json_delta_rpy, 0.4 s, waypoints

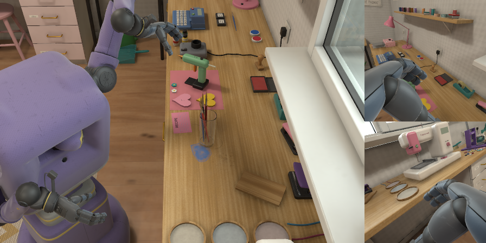R 450 -41 82, 21 84 -51, 97 -22 4, 83, tips 17 -11 104, 26 92 107, 7 92 107. L 343 429 420, 58 33 -74, 49 -87 0, 83, tips 17 11 104, 26 -92 107, 7 -92 107. Camera 1109 -321 1069, -51 52 -68, 72 70 0

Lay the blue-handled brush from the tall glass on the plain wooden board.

{"right": {"position": {"x": 2.4, "y": 0.4, "z": -16.3}, "rotation": {"roll": 0.0, "pitch": 0.9, "yaw": 0.0}}, "left": {"position": {"x": 1.4, "y": 0.3, "z": -1.1}}}
